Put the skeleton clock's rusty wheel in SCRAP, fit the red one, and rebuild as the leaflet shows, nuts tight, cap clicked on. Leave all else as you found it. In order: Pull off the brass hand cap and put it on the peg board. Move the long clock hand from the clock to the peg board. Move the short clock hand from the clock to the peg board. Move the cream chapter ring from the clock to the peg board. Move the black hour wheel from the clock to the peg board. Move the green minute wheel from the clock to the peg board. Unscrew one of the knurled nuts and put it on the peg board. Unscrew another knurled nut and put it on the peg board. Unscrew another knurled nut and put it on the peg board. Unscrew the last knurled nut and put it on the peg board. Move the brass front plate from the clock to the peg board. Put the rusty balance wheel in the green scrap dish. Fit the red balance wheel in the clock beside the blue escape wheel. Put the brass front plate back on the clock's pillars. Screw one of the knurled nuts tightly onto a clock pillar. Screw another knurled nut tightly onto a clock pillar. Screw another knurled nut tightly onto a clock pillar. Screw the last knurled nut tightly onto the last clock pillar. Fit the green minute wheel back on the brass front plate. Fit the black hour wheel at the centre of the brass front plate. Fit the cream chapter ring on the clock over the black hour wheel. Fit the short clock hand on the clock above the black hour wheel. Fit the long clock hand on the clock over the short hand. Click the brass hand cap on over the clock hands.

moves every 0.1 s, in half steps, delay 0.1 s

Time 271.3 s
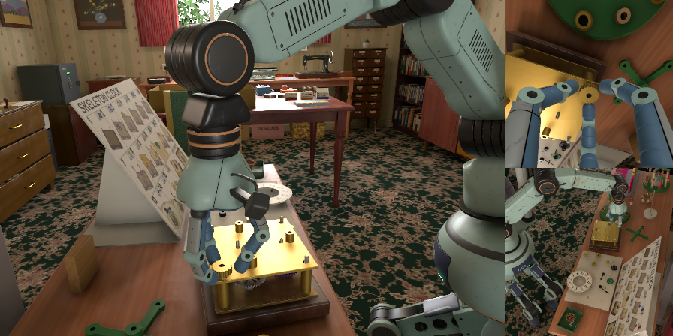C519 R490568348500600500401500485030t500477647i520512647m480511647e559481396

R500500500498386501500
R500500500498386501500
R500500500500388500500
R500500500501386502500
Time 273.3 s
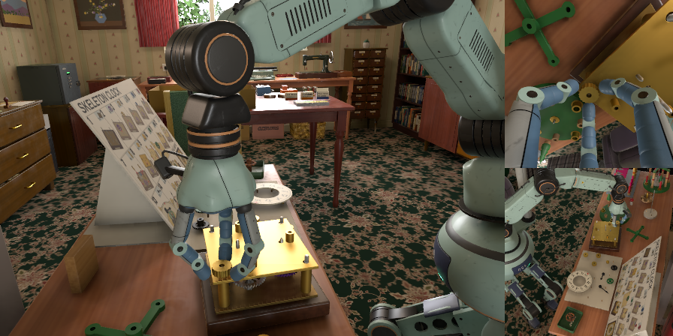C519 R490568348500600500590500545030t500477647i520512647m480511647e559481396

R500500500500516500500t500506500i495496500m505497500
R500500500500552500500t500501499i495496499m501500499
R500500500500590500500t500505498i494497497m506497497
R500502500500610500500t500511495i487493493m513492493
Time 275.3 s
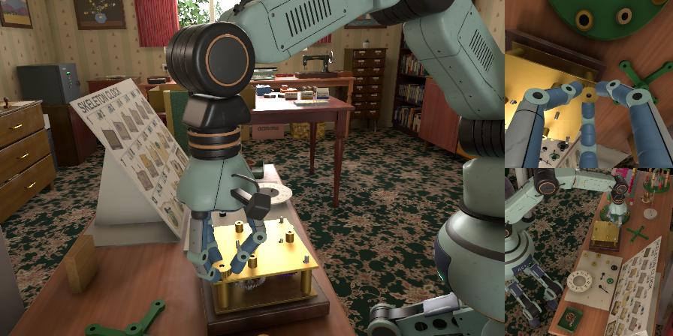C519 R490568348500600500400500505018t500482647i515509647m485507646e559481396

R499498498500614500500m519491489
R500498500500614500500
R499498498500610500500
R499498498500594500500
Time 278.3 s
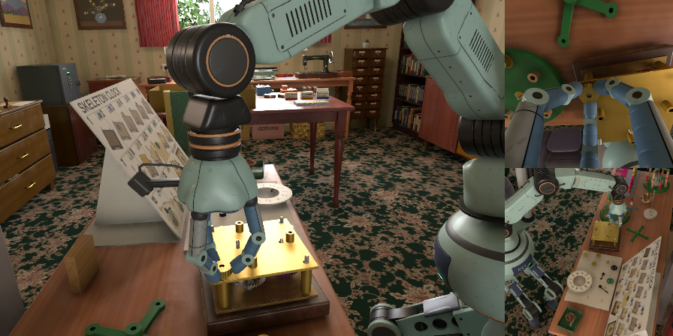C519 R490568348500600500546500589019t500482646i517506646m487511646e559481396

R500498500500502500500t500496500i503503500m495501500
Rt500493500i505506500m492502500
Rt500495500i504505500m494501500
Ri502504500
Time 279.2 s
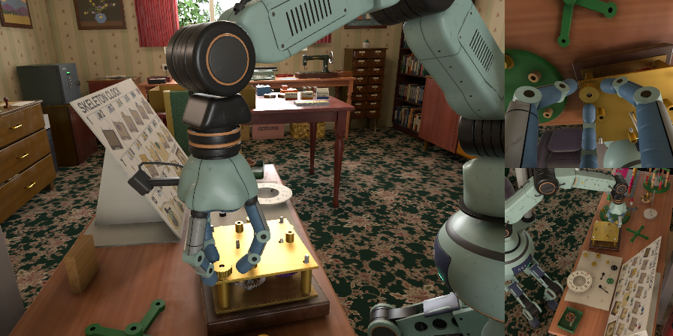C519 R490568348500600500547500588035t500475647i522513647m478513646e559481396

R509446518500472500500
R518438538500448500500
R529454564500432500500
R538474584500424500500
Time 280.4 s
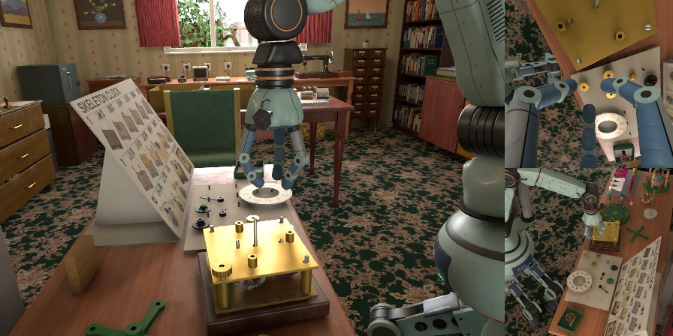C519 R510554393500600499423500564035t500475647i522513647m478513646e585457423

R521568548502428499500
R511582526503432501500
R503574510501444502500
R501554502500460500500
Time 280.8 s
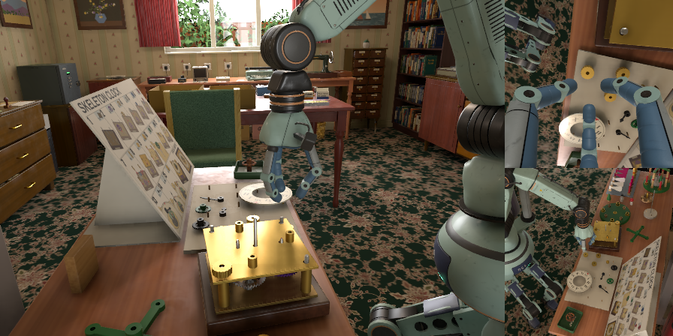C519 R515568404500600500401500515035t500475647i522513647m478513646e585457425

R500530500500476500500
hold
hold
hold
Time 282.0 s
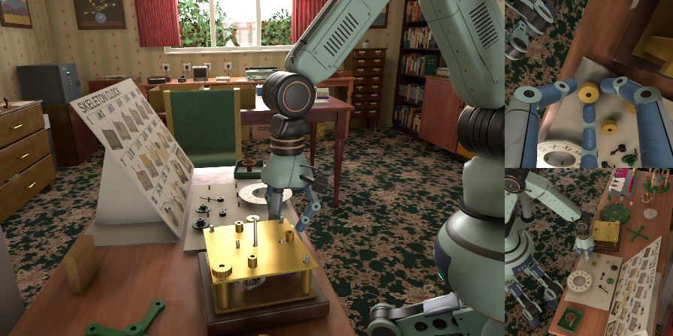C519 R515585404500600500400500496035t500475647i522513647m478513646e576462423

Rt500505500i496498500m503498500
hold
Rt500505500i496498500m503498500
Rt500505500i496498500m504498500
Rt500505500i496498500m503498500
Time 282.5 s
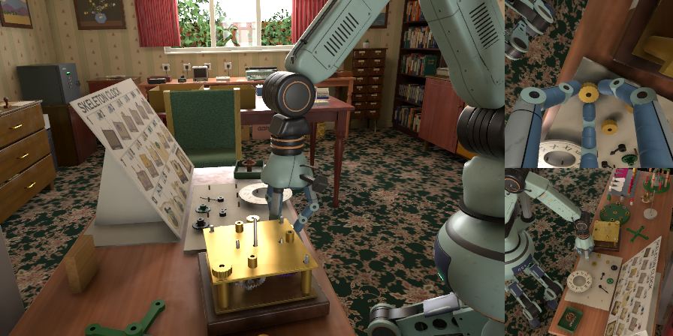C519 R515584404500600500400500496026t500480647i518511647m481511646e576462423

Rt500505500i496497500m504498500
Rt500499500i500500499m504498500
Rt500505498i494496497m505497498
Rt500510495i487492493m511493494
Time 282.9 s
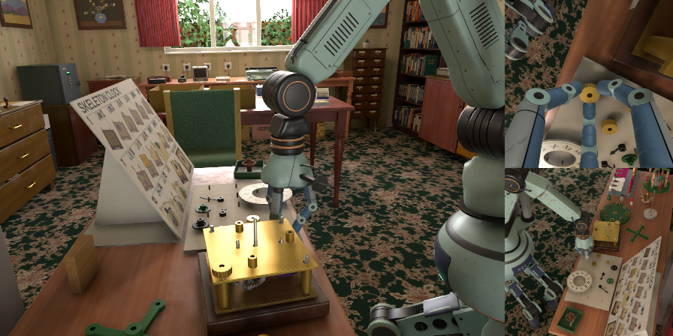C519 R515584404500600500400500496022t500482647i517510647m484510647e576462423

hold
hold
Rm509494495
hold
hold
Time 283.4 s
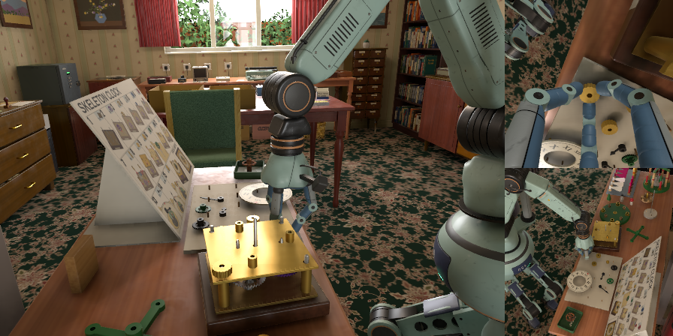C519 R515584404500600500400500496019t500483647i516510646m485509646e576462423

R500482500
R502464499500496500500
R502456499500470500500
R500454500500438500500
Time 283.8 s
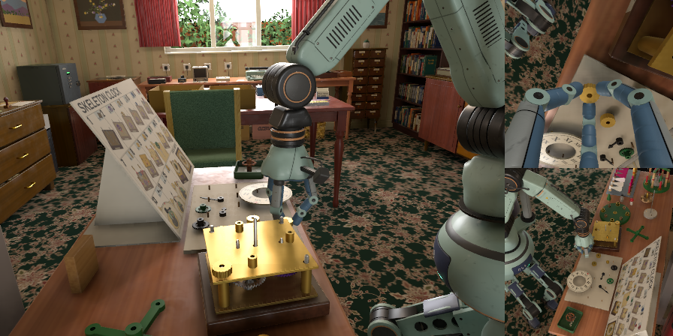C519 R515580404500600500400500492019t500483647i516510646m484509646e579461424

R498454501500414500500t500510495i488492494m510494494
R500454500500400500500t500511495i487491493m512493493
R501456497500392500500t500512494i485490492m514492492
R500456496500390500500t500513494i484490491m514491492
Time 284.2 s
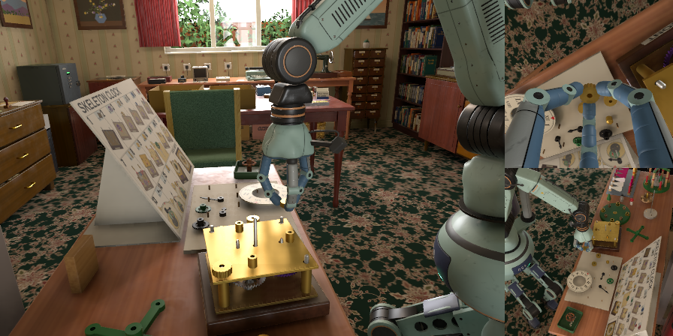C519 R515570404500600500427500432019t500483646i516509646m485509646e584458425

R499456494500390500500
R497456490500390500500
R495460482500392500500
R495466473500392500500
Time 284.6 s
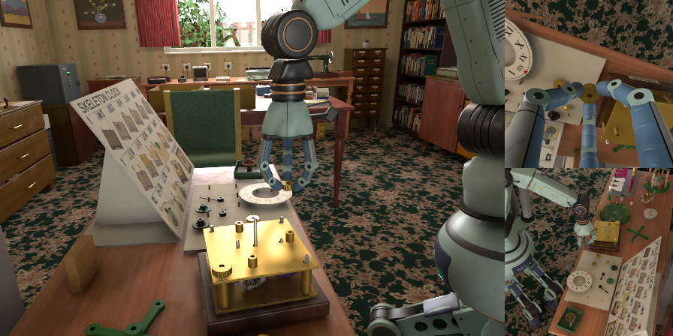C519 R515560402500600500500500400019t500484646i516509646m485509646e588456426

R494474467500392500500
R493482461500390500500
R493492456498388501500
R491498457498390501500
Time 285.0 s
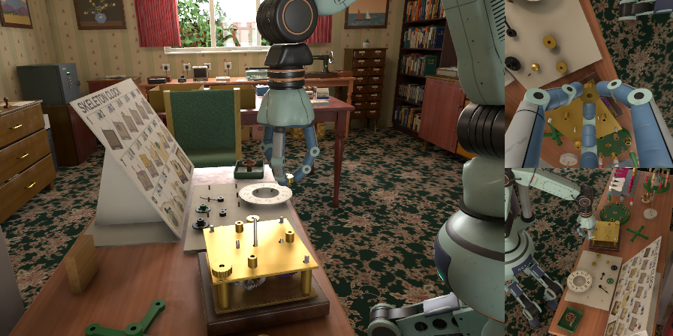C519 R513555395501600500573500431019t500484646i516509646m485509646e588456424

R491502457501392502500
R494506458501394502500
R496516466498406501500
R496522475497422499500
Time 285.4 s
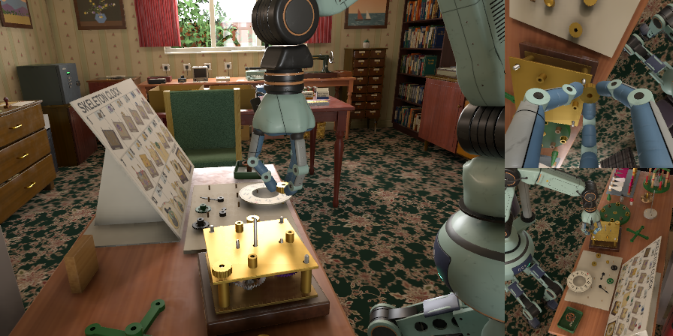C519 R512556385500600501600500504019t500484646i516509646m485509646e585458421

R496516488500454500500
R498504496
Rt500511495i487491493m511492494
Rt500509496i489492495m508494496
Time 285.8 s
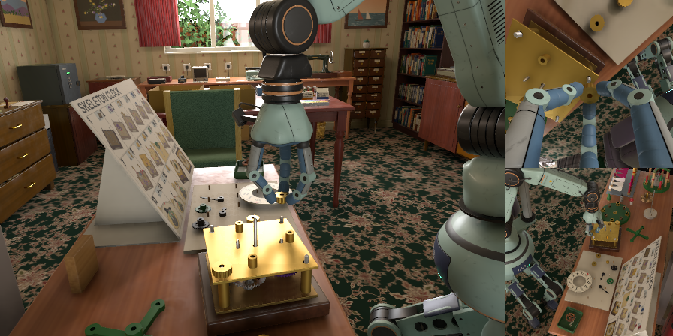C519 R511558383500600501595500532019t500484646i516509646m485509646e582459419

Ri489492494
R499502498
R499506498498500501500
R500508500
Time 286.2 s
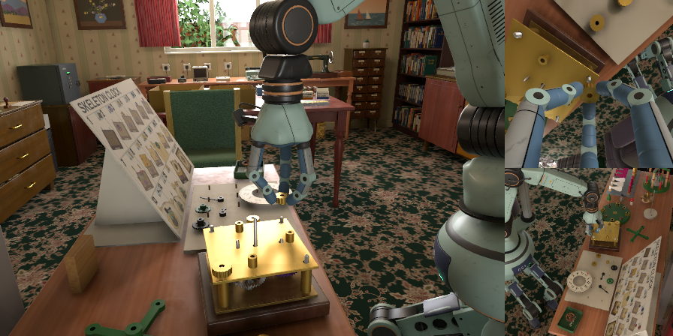C519 R511559383500600500595500532019t500483646i516509646m484509646e582459419

R500508500
R500510500
R500512500
R500510500
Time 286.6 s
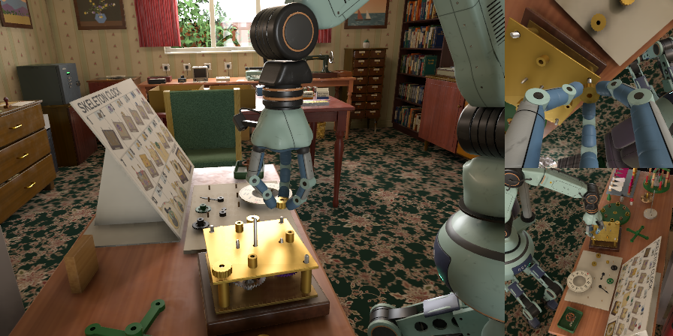C519 R511561383500600500595501532019t500483646i516509646m484509646e582459419

R500510500
R500510500
R500510500
R500510500
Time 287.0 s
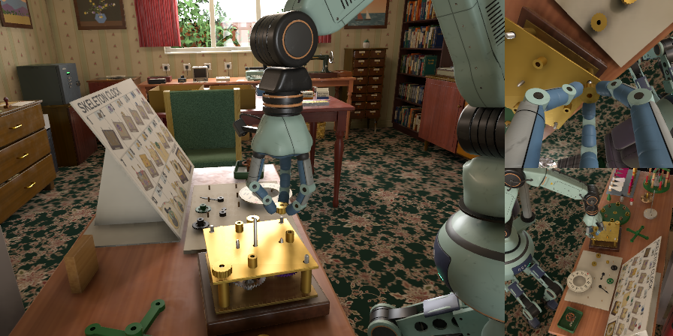C519 R511563383500600500595500532019t500483646i516509646m484509646e581460419

R500510500
R500510500
R500510500
R500510500
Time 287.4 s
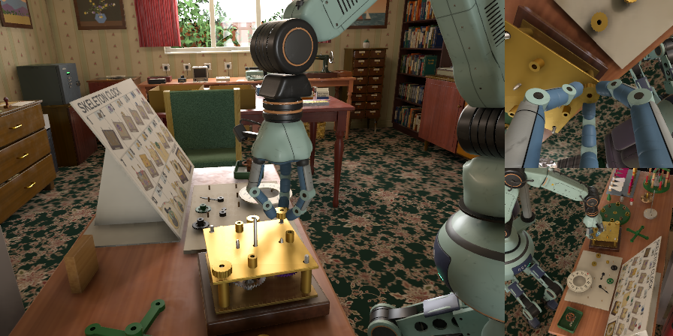C519 R511566383500600500595500532019t500483646i516509646m484509646e580460418

R500510500
hold
R500502500i489491494m510493495
R500500500m509494495
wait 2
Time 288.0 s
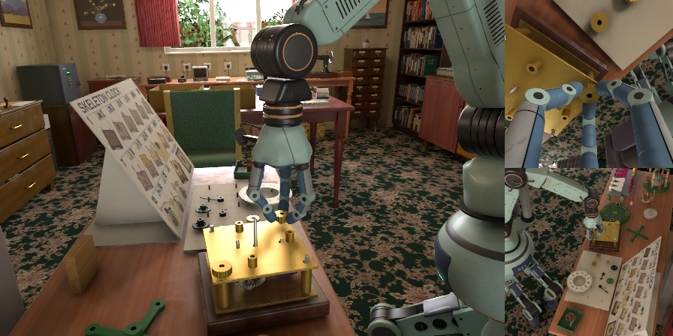C519 R511567383500600500595501532019t500483646i516509646m484509646e579461418

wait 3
R500500500499524498500
R502502499499550498500
R500502500502580499500
R500500500502604499500t501511495i488493494
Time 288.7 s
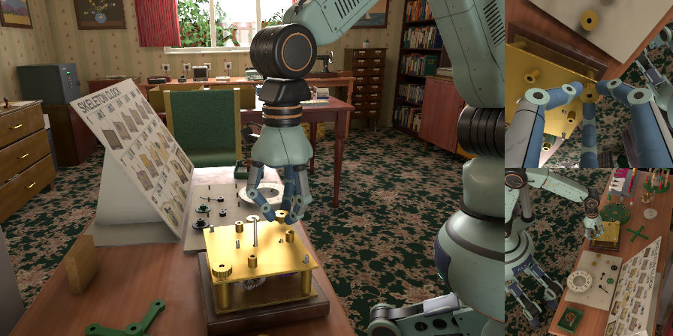C519 R511567383500600500600500506019t500483647i516508646m485509646e579461418

R500500500499614498500t501512494i486492493m511492494
R503502501499618498500t501513494i485491492m512492494
R503502501500618500500t501514493i484490491m513491493
R502500499502620499500
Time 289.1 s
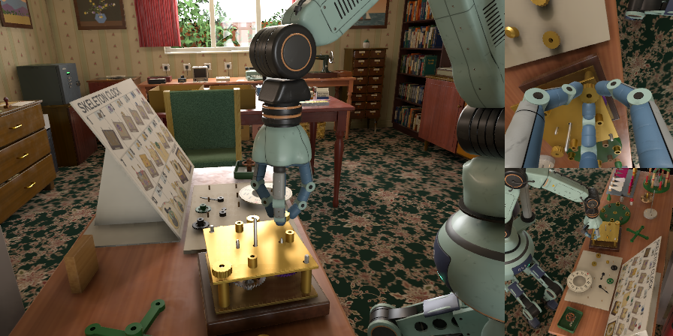C519 R511567383500600500571500429019t500483646i516509646m484509646e579461418

R502500499501618497500
R502502499499618498500
R502502499500618500500
R502500499500620500500
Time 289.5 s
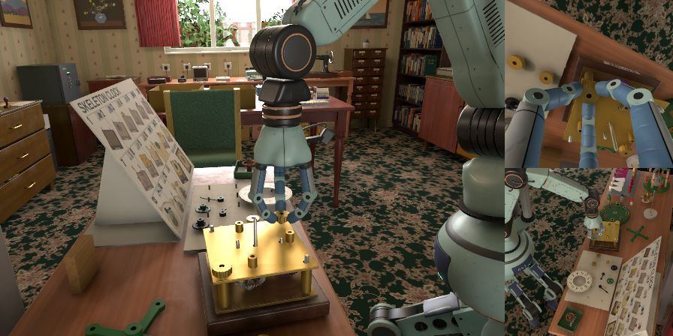C519 R511567383500600500490500401019t500483646i515509646m484509646e579461418

R502500499499618498500
R502502499499618498500
R501502497500618500500
R501500497500620500500
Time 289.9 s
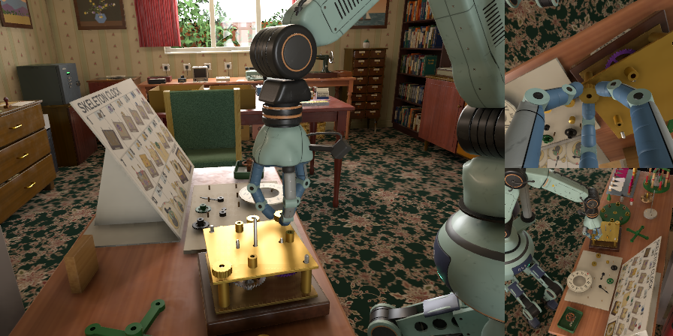C519 R511567383500600500417500444019t500483646i515509646m484509646e579461418

R501500497499618498500
R499502498499616498500i486489492m514492492
R499502498500616500500
R499500498500618500500
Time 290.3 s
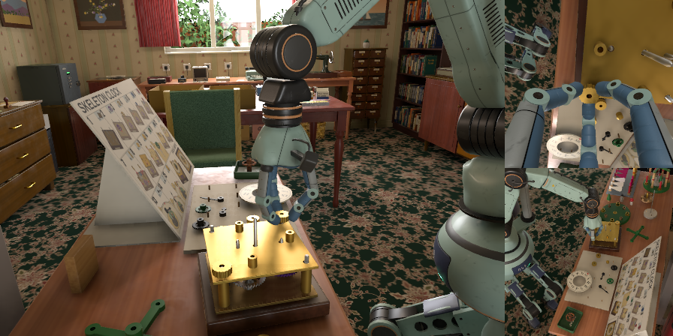C519 R511567383500600500404500529019t500483646i515509646m484509646e579461418

R499500498499618498500
R499502498499618498500
R499502498500618500500
R500500500502618499500
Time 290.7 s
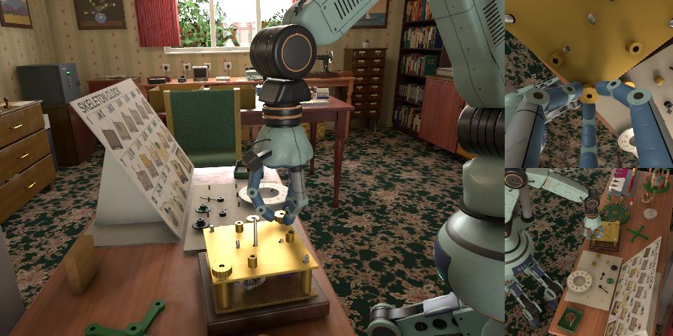C519 R511567383500600499461501592019t500484646i516509646m485509646e579461418

R500500500502620499500
R500502500500618500500
R500502500500618500500
R500502500499610498500
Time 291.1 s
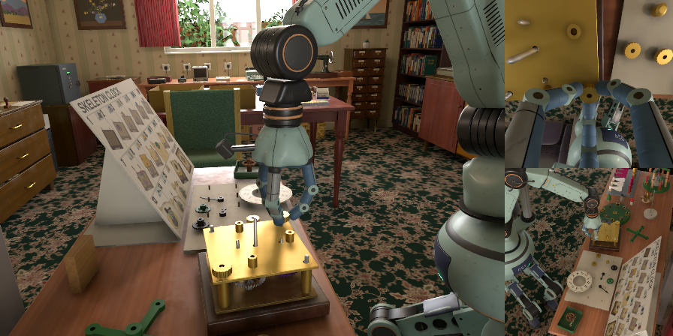C519 R511567383500600500547500588019t500483646i516508646m485509645e579461418

R500500500499568498500
R500500500500526500500
Rt501511495i487492493m510492495
Rt501509496i489493494m508493496
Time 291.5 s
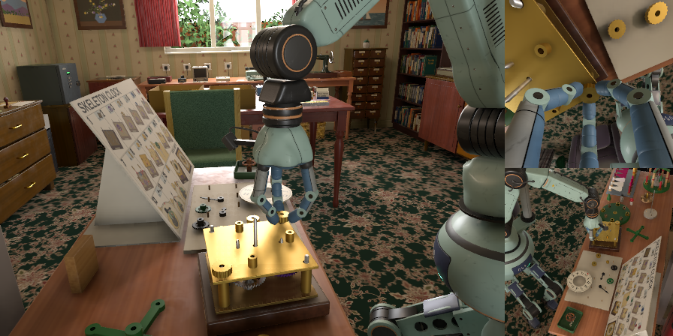C519 R511567383500600500579500562019t500483646i516508646m485509645e579461418

Rt500507497i492495496m506495497
R500502500500498500500t500503499i497498499m502499499
R500500500500496500500t500499500i501500500m500501500
R500500500500492500500t500497500i503501500m498502500
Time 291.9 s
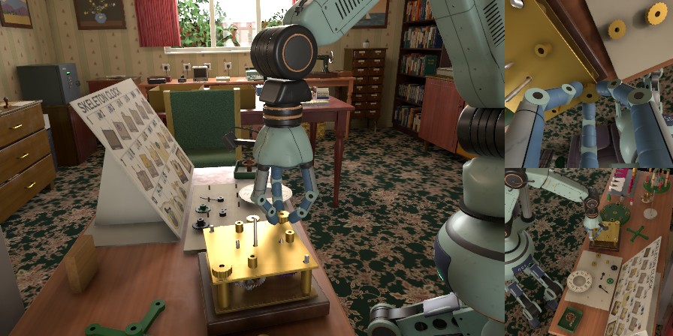C519 R511567383500600500578500562021t500482647i517509647m484509646e579461418

R500502500500484500500t500497500i503501500m497502500
R500502500500448500500
R500500500500410500500t500498500i502501500m499500500
R500500500500392500500t500498500i501501500
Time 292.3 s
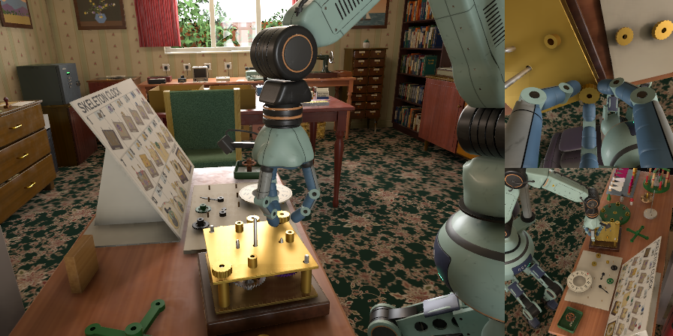C519 R511567383500600500558500582027t500479647i520510647m481511646e579461418

R500500500500388500500m499500500
R500500500500388500500
R500500500498388501500t500499500
R500500500498388501500
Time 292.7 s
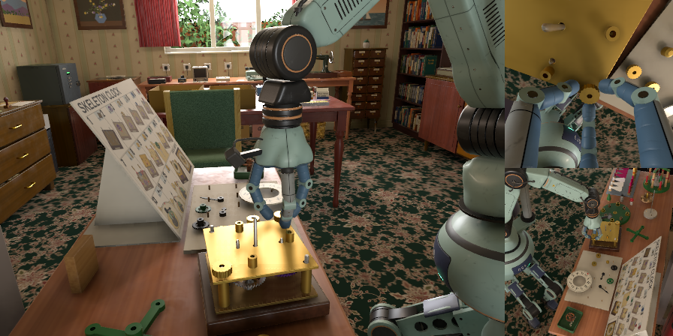C519 R511567383500600500478500598029t500477647i520511647m481511646e579461418

R500500500499386503500
R500500500501388502500
R500500500500388500500
R500500500500386500500
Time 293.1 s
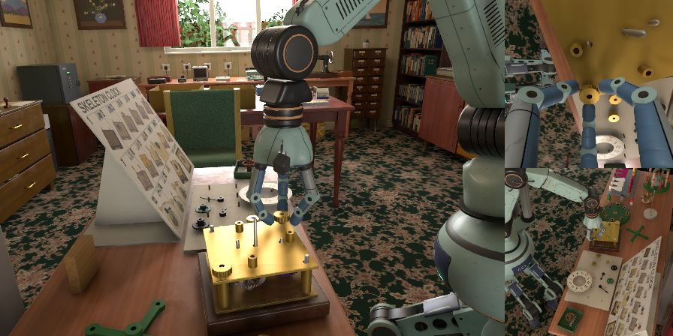C519 R511567383500600500413500549030t500477647i520511647m480511646e579461418

R500500500500388500500
R500500500500388500500
R500500500500386500500
R500500500500388500500
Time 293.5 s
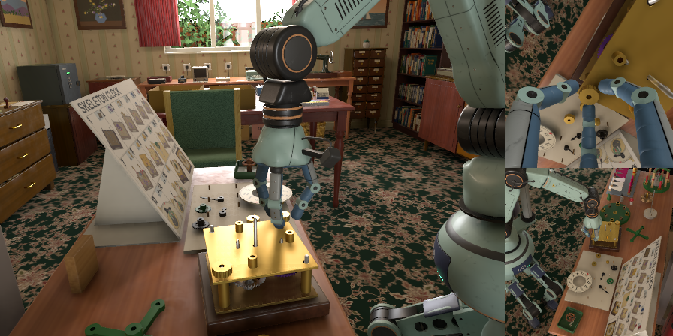C519 R511567383500600500406500467030t500477647i520511647m480511646e579461418

R500500500500388500500
R500500500498388501500
R500500500498388501500
R500500500501386502500
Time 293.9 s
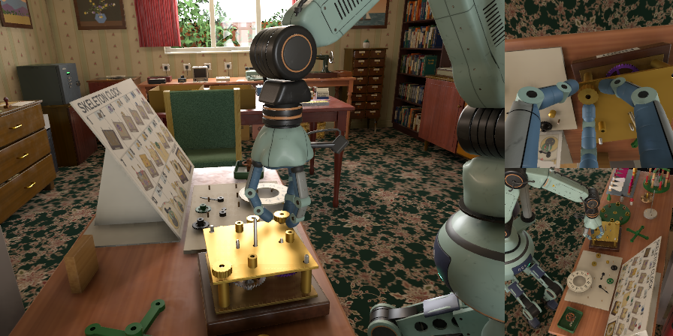C519 R511567383500600499462500408030t500477647i520511647m480511646e579461418

R500500500501388502500
R500500500500388500500
R500500500500386500500
R500500500500386500500
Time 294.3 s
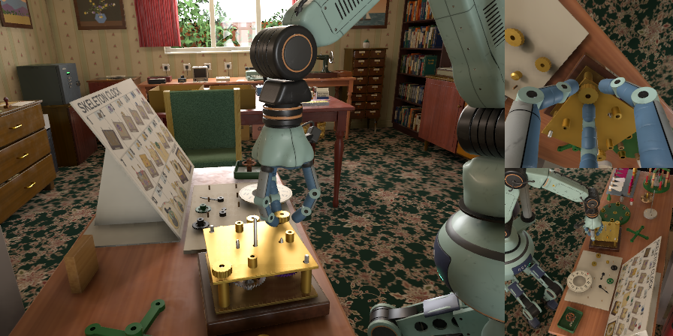C519 R511567383500600500543500410030t500477647i520511647m480511646e579461418

R500500500498386501500
R500500500498388501500
R500500500499388503500
R500500500501388502500
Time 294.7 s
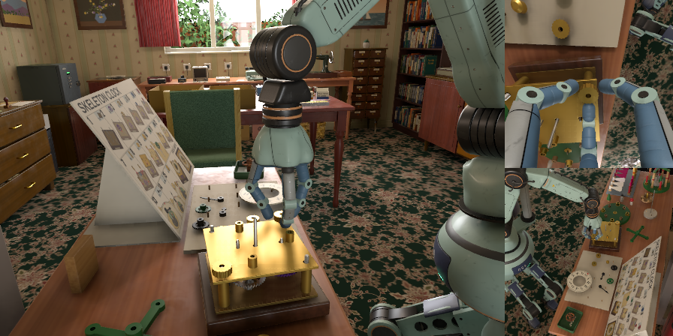C519 R511567383500600500596500472030t500477647i520511647m480511646e579461418

R500500500500394500500
R500500500500434500500
R500500500500476500500
hold
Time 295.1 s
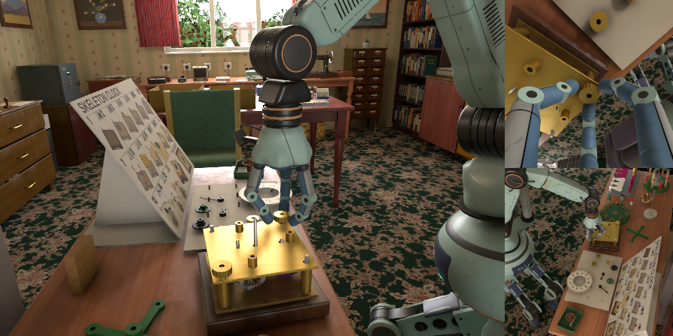C519 R511567383500600500595500532030t500477647i520511647m480511646e579461418

hold
R498500501500504500500t500505500i495498500m503498501
R498500501501516502500
R500500500500552500500t500505500i495498500m504498500
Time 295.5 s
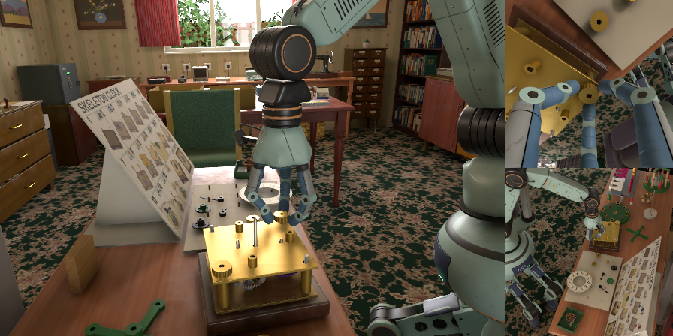C519 R511567383500600500595500531026t500479647i518510647m481511647e579461418

R500500500500592500500t500503500m505497500
R500500500500610500500t500500499i499500500m505497500
R502500499500612500500t500503499i496498499m503499499
R502502499500612500500t500507497i490495496m507496496
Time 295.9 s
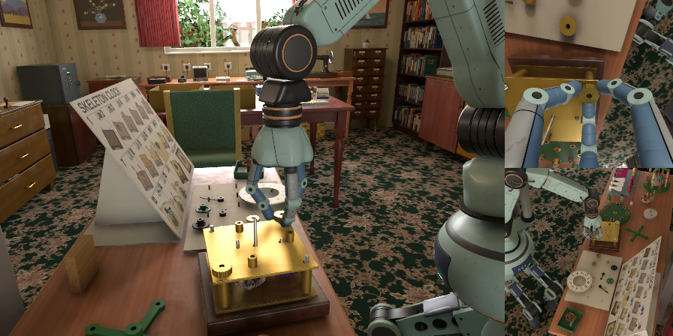C519 R511567383500600500594500465022t500481647i518509648m485509648e579461418

R500502500499612498500t500512495i485493492m511493493
R500500500499614498500t500513494i484493491m513492492
R500500500500612500500i485493492
R500500500500614500500
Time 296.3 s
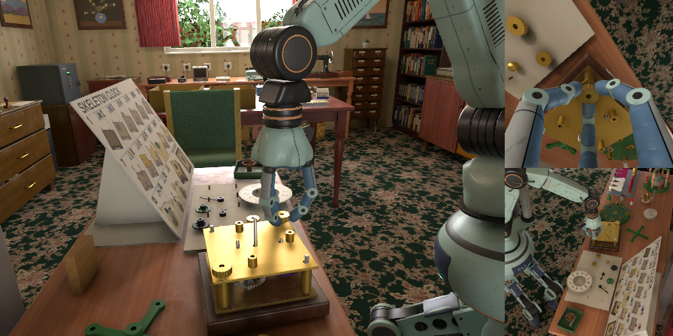C519 R511567383500600500536500407019t500482646i516508647m485508646e579461418

R500500500499612498500
R500500500499614498500
R500500500500614500500
R500500500500612500500
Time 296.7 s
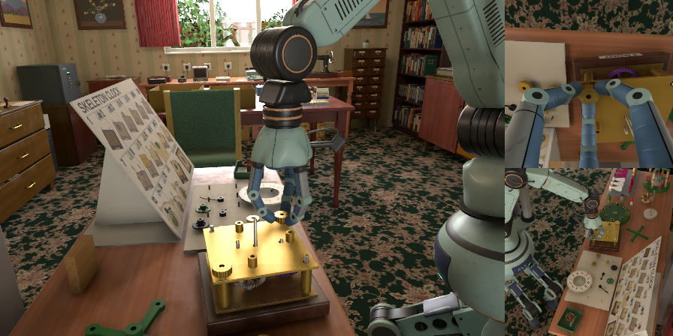C519 R511568383500600500453500412019t500482646i516508647m485508646e579461418

R500500500499612498500
R500500500499614498500
R500500500499614498500
R500500500500612500500
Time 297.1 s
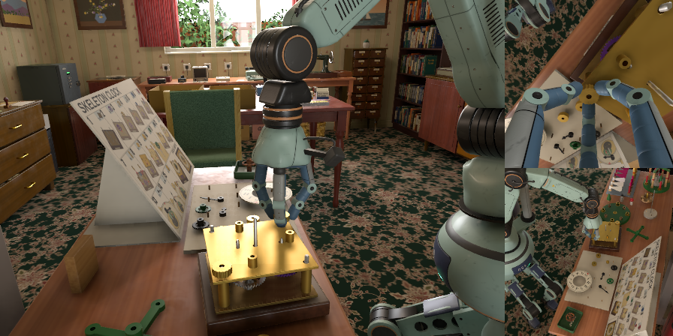C519 R511568383500600500403500475019t500483646i516508647m485508646e579461418

R500500500500614500500
R500500500500614500500
R500500500499612498500
R500500500499614498500
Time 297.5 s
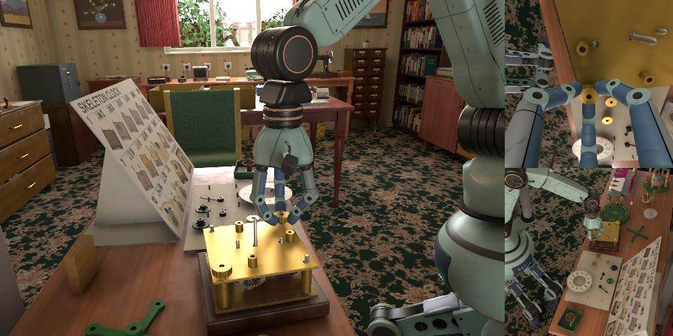C519 R511568383500600500417500556019t500483646i516508647m485509646e579461418

R500500500500614500500
R500500500500612500500
R500500500500614500500
R500500500499614498500
